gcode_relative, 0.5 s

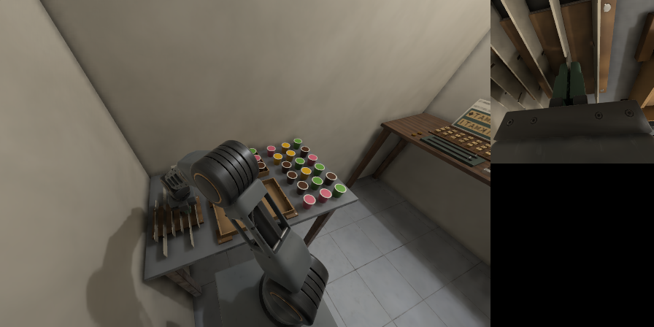R 445 261 39, 0 0 -100, 3 -100 0, 2. Camera 18 141 662, 68 -22 -70, -31 -95 0

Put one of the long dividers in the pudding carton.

G91 G1 X0.1 Y-5.1 Z39.5 A-0.3 B-0.3 C-2.0 S0.0
